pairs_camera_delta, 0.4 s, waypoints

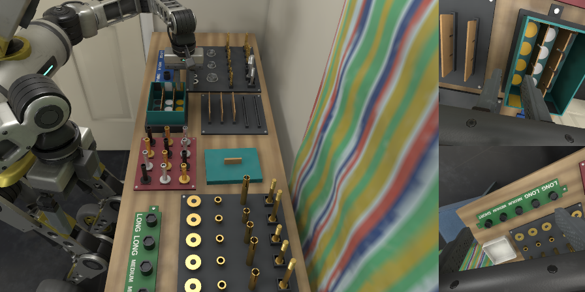R -240 88 604, -4 69 72, 17 -71 68, 110. L -107 -189 1089, -4 69 72, -100 0 -6, 28. Base. Camera 777, 4 -69 -72

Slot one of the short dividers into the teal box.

R: position x=+0 y=+0 z=+0 | L: position x=+75 y=+5 z=+15 rotation rx=+0.5 ry=+0.0 rz=+0.1 grip=+7 | base forward=+0 left=+0 turn_left=+0.0
